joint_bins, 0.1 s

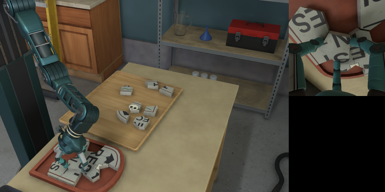R joints 27 43 47 -38 -105 -73, 490 -283 45, 0 0 -100, 76 65 0, 65, tips 0 -42 152, 35 20 152, -35 20 152. Torso joints 718. Base. Camera 1062 -828 899, -36 72 -59, 90 44 -2

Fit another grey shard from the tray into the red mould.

128 128 128 128 128 128 115 128 127 128 128 128 128 127 128 128 128 128 128 128
